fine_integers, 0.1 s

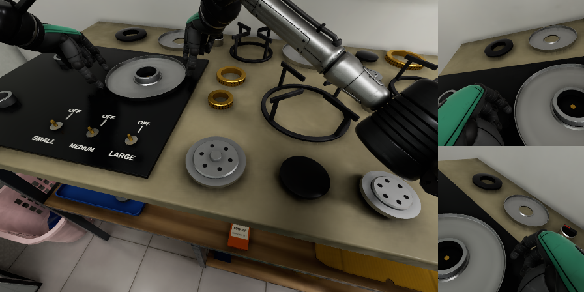R 716 65 34, -6 34 -94, 98 17 0, 43, tips 15 7 125, 15 86 126, 6 44 73, -10 40 65, -22 39 59. L 674 268 30, 6 -34 -94, -99 -17 0, 41, tips 15 -8 124, 15 -86 126, 6 -43 73, -10 -40 65, -21 -39 59. Base. Camera 241 -2 282, 63 -2 -77, -2 -100 1
71629,6507,3447,-18324,-21823,-3223,4281,1470,716,12456,1501,8621,12551,618,4373,7299,-967,4020,6482,-2151,3919,5854,67392,26784,2976,22088,-18656,3863,4106,1453,-837,12446,1516,-8555,12560,614,-4331,7299,-980,-4043,6512,-2143,-3882,5888,0,0,0

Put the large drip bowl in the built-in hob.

71741,5600,7386,-18268,-21941,-3107,3493,1470,1316,12456,1501,7621,12552,618,4375,7387,-967,4021,6569,-2067,3921,5939,67343,27210,6814,22231,-18616,3803,4363,1513,-687,12474,1524,-8678,12586,613,-4388,7380,-985,-4003,6598,-2125,-3936,5966,0,-23,-2
